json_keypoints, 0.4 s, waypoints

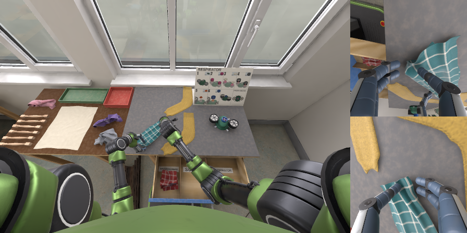R 539 61 789, 32 -3 -95, -86 -43 -27, 30, tips 0 -24 145, 12 23 147, -12 23 146. L 393 215 790, 5 -40 -91, 99 12 0, 36, tips 0 27 145, 12 -26 147, -12 -26 147. Base. Head 0 57. Camera 102 1 1601, 54 0 -84, 0 -100 0
{"right": {"points": [500.5, 64.8, 902.7, 560.4, 71.5, 795.9, 517.1, 49.8, 782.1], "thumb": [0.0, -24.3, 145.5], "index": [11.5, 23.2, 146.5], "middle": [-11.5, 23.2, 146.3]}, "left": {"points": [387.4, 263.5, 900.0, 421.0, 218.5, 790.3, 365.6, 212.0, 790.2], "thumb": [0.0, 27.0, 145.3], "index": [11.5, -25.7, 146.5], "middle": [-11.5, -25.9, 146.7]}, "base": [0.0, 0.0, 0.000], "head": [0.002, 0.999]}

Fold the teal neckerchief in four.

{"right": {"points": [510.3, 62.0, 945.3, 560.9, 64.9, 833.8, 514.3, 52.4, 823.3], "thumb": [0.0, -23.9, 145.2], "index": [11.5, 23.0, 146.4], "middle": [-11.5, 23.0, 146.2]}, "left": {"points": [409.0, 262.3, 935.2, 434.3, 217.5, 823.2, 378.0, 221.4, 823.1], "thumb": [0.0, 27.8, 145.7], "index": [11.5, -26.0, 146.7], "middle": [-11.5, -26.9, 146.5]}, "base": [-0.1, -0.1, 0.000]}
